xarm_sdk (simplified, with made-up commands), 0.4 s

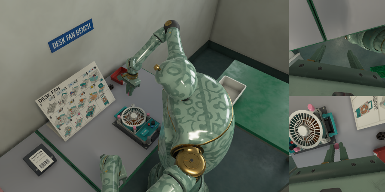R 321 -378 129, 17 19 -97, 72 -69 -1, 17. L 360 186 114, 0 0 -100, -93 -37 0, 70. Base. Camera 221 601 1231, 0 -65 -76, -100 0 0
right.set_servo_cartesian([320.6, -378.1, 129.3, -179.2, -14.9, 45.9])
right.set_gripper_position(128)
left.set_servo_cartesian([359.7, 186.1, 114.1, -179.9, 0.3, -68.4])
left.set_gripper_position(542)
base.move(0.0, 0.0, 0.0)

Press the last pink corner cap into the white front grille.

right.set_servo_cartesian([294.5, -328.1, 108.8, -179.2, -14.9, 49.9])
right.set_gripper_position(65)
left.set_servo_cartesian([359.8, 186.2, 114.0, -179.9, 0.2, -68.4])
base.move(-0.1, -0.1, 0.0)
